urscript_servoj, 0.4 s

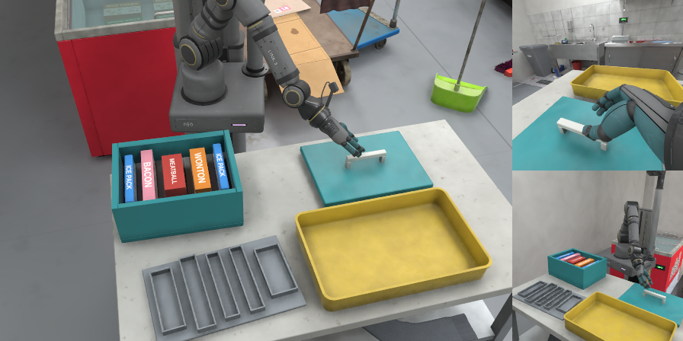R joints -50 24 -1 117 -25 -19 80, 363 441 108, -18 71 -68, 97 24 0, 30, tips 13 18 104, 17 61 105, 4 60 105. Torso joints 516. Base. Camera 1433 187 1072, -71 -1 -71, -1 100 0
servoj([-0.8673, 0.4105, -0.0120, 2.0342, -0.4427, -0.3251, 1.3985])
rq_move(161)
set_thumb([0.013, 0.018, 0.104])
set_index([0.017, 0.061, 0.105])
set_middle([0.004, 0.060, 0.105])
set_torso([0.516])
set_base([0.000, 0.000, 0.0000])

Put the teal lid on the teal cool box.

servoj([-0.8882, 0.4328, -0.0244, 2.0226, -0.4144, -0.3337, 1.3802])
rq_move(166)
set_thumb([0.013, 0.019, 0.104])
set_index([0.017, 0.059, 0.105])
set_middle([0.004, 0.059, 0.105])
set_base([0.000, 0.000, -0.0001])
